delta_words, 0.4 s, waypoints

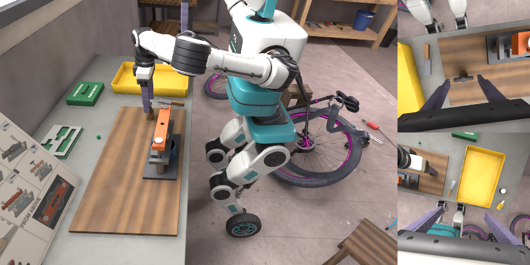R -39 334 1060, 0 100 0, -6 0 100, 128. L -162 563 819, 0 100 0, 0 0 -100, 84. Base. Camera 656, 4 65 76, 100 -7 0

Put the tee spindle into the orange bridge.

L down 22 tipaway 0 B500500500
